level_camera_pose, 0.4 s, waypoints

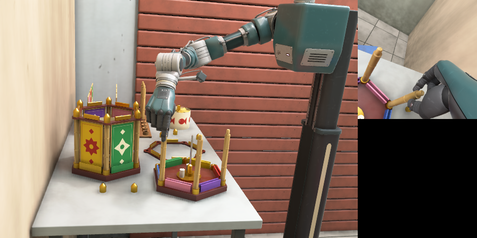R -18 341 988, 0 100 -1, -14 -1 -99, 8, tips 15 30 125, 16 60 126, 7 45 63, -10 42 56, -22 41 51. Base. Camera 514, 2 28 96, 100 -7 0
R496585497500600499486499401008t500500500i500500500m500500500r500500500l500500500 B500500500

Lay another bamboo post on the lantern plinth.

R495572499499600499485499401023t500491500i499512500m500499508r500499508l500498505
